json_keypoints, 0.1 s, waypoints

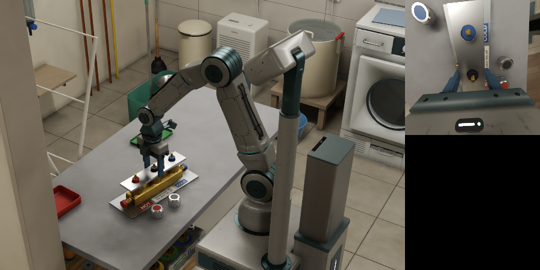R 463 30 93, -1 1 -100, -98 18 1, 57. Base. Camera -638 1404 1387, 46 -70 -55, -84 -55 0
{"arm": {"points": [464.6, 29.4, 213.4, 501.1, 23.3, 92.9, 425.2, 36.8, 93.9]}, "base": [0.0, 0.0, 0.000]}

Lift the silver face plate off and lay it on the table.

{"arm": {"points": [465.2, 29.5, 250.7, 497.3, 24.5, 130.4, 431.1, 35.8, 131.0]}}
